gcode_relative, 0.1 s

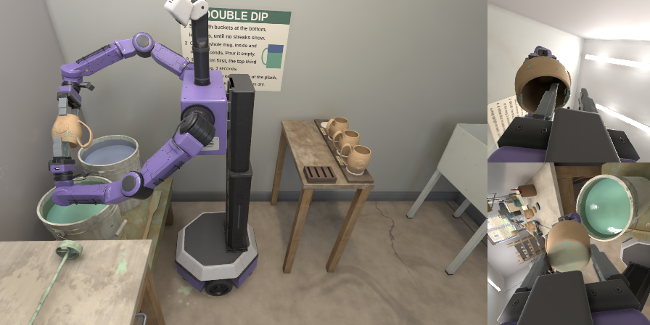R 605 -14 1072, -4 80 -59, -3 -60 -80, 79. L 601 105 1033, 3 -59 81, -2 81 59, 44. Base. Camera 39 1076 1629, -13 -79 -60, -99 13 5

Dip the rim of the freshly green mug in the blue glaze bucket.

T1 G91 G1 X-1.4 Y-2.6 Z6.0 A-4.1 B-0.7 C0.3 S69.1
T2 G91 G1 X-0.2 Y5.3 Z-7.7 A-0.1 B0.5 C0.0 S43.8
